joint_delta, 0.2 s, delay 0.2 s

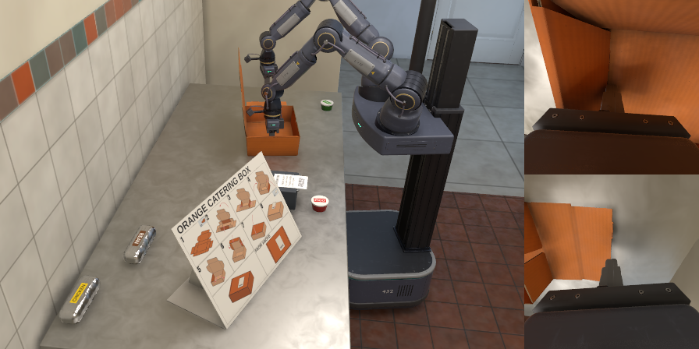R joints 14 43 -2 87 -24 47 -5, 513 -333 82, -1 0 -100, 11 -99 0, 0. L joints -26 68 -15 81 -21 45 35, 520 68 15, 0 18 -98, -1 -98 -18, 0. Torso joints 556. Base. Camera 690 1823 1046, -6 -83 -55, -100 6 2

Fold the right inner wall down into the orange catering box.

R524572476478508437541501 L503506501499501494500500 B500500500
